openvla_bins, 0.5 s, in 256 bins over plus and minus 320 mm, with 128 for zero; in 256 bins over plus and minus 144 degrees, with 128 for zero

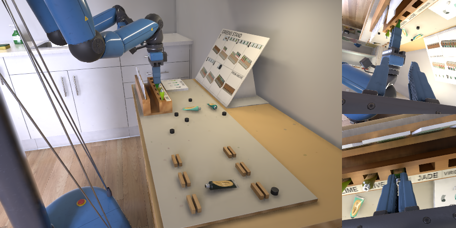R -60 -144 974, 4 89 45, -22 -43 88, 8. L -155 -331 1055, 50 77 -41, 83 -27 50, 35. Base. Camera 387, -3 -90 -43

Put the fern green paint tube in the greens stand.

128 128 128 128 128 128 51 128 128 128 128 128 128 94 128 128 128
